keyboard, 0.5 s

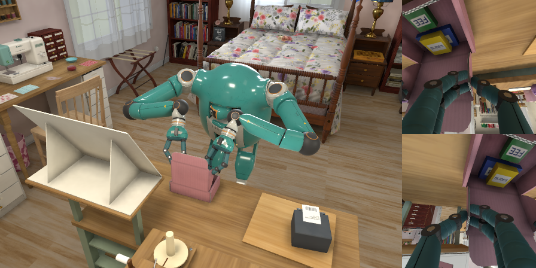R -108 739 990, -10 72 -69, 99 4 -10, 0, tips 0 -9 145, 12 7 147, -12 5 145. L 50 738 928, -41 72 -56, 76 -7 -64, 0, tips 0 10 145, 12 -8 147, -12 -4 145. Base. Camera 884, 0 52 85, 100 -1 0

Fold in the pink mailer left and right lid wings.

R> d1 f1 thumb 0 -7 3 index 0 6 3 middle 0 3 2 L> a1 f1 thumb 0 7 3 index 0 -6 2 middle 0 -2 1
